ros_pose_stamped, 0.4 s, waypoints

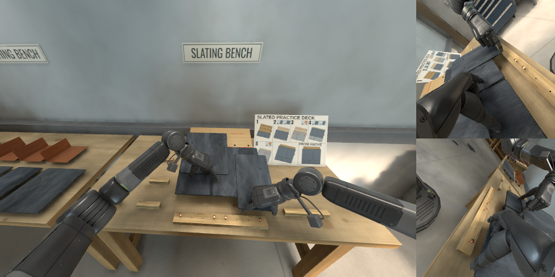R 427 -168 850, 13 1 -99, 2 100 1, 72, tips 16 -12 123, 15 105 124, 6 44 74, -10 40 66, -21 39 60. L 543 50 899, 13 1 -99, 1 100 1, 72, tips 15 12 123, 16 -106 124, 6 -44 75, -10 -40 66, -21 -39 60. Base. Head 3 28. Camera 121 4 1367, 84 5 -53, 5 -100 0
right_pose: {position: {x: 0.4272, y: -0.1682, z: 0.8497}, orientation: {x: 0.009, y: 0.998, z: 0.003, w: 0.067}}
right_gripper: {position: 0.0718}
right_thumb: {thumb_x: 0.0161, thumb_y: -0.0124, thumb_z: 0.1230}
right_index: {index_x: 0.0150, index_y: 0.1050, index_z: 0.1238}
right_middle: {middle_x: 0.0065, middle_y: 0.0439, middle_z: 0.0742}
right_ring: {ring_x: -0.0098, ring_y: 0.0397, ring_z: 0.0660}
right_little: {little_x: -0.0208, little_y: 0.0386, little_z: 0.0598}
left_pose: {position: {x: 0.5431, y: 0.0499, z: 0.8989}, orientation: {x: 0.005, y: 0.998, z: 0.003, w: 0.067}}
left_gripper: {position: 0.0720}
left_thumb: {thumb_x: 0.0151, thumb_y: 0.0122, thumb_z: 0.1230}
left_index: {index_x: 0.0155, index_y: -0.1061, index_z: 0.1236}
left_middle: {middle_x: 0.0061, middle_y: -0.0436, middle_z: 0.0746}
left_ring: {ring_x: -0.0101, ring_y: -0.0403, ring_z: 0.0664}
left_little: {little_x: -0.0214, little_y: -0.0393, little_z: 0.0599}
base: {forward: 0.0000, left: 0.0000, turn_left: 0.000}
head: {pan: 0.053, tilt: 0.490}

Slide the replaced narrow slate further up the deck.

right_pose: {position: {x: 0.4587, y: -0.1601, z: 0.8619}, orientation: {x: 0.009, y: 0.998, z: 0.003, w: 0.069}}
right_gripper: {position: 0.0717}
right_thumb: {thumb_x: 0.0146, thumb_y: -0.0124, thumb_z: 0.1233}
right_index: {index_x: 0.0148, index_y: 0.1052, index_z: 0.1237}
right_middle: {middle_x: 0.0065, middle_y: 0.0439, middle_z: 0.0741}
right_ring: {ring_x: -0.0097, ring_y: 0.0399, ring_z: 0.0667}
right_little: {little_x: -0.0210, little_y: 0.0386, little_z: 0.0595}
left_pose: {position: {x: 0.5483, y: 0.0501, z: 0.8935}, orientation: {x: 0.000, y: 0.998, z: 0.000, w: 0.067}}
left_gripper: {position: 0.0724}
left_thumb: {thumb_x: 0.0156, thumb_y: 0.0127, thumb_z: 0.1228}
left_index: {index_x: 0.0155, index_y: -0.1060, index_z: 0.1238}
left_middle: {middle_x: 0.0066, middle_y: -0.0437, middle_z: 0.0751}
left_ring: {ring_x: -0.0102, ring_y: -0.0400, ring_z: 0.0670}
left_little: {little_x: -0.0205, little_y: -0.0388, little_z: 0.0603}
base: {forward: 0.0000, left: -0.0001, turn_left: 0.000}
head: {pan: 0.054, tilt: 0.493}
